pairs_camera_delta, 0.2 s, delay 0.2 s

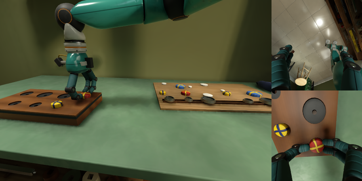R -182 20 395, 0 93 37, 15 -36 92, 30, tips 0 -25 129, 12 21 130, -12 22 130. L -436 -20 -259, 0 94 35, 69 -25 68, 126, tips 0 75 145, 12 -74 147, -12 -74 147. Base. Head -40 21. Camera 200, 0 -93 -36

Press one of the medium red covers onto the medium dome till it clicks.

R: position x=+0 y=-1 z=+0 rotation rx=-0.1 ry=+0.1 rz=-0.2 grip=+8 thumb thumb_x=+0 thumb_y=-4 thumb_z=+0 index index_x=+0 index_y=+4 index_z=+0 middle middle_x=+0 middle_y=+4 middle_z=+0 | L: position x=-1 y=-1 z=+1 | base forward=+0 left=+0 turn_left=+0.0
